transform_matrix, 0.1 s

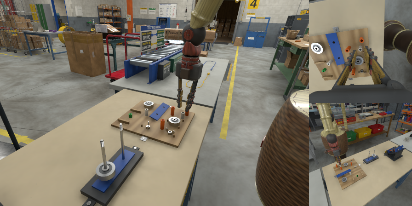R 505 71 72, 1 0 -100, -97 -26 -1, 27. Base. Camera 145 611 396, 63 -63 -45, -70 -72 3
matrix: 0.259 -0.966 0.010 0.505 -0.966 -0.259 0.003 0.071 0.000 -0.011 -1.000 0.072; gripper: 0.027
base: 0.000 0.000 0.000

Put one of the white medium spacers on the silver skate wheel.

matrix: 0.259 -0.966 0.010 0.505 -0.966 -0.259 0.003 0.071 0.000 -0.011 -1.000 0.058
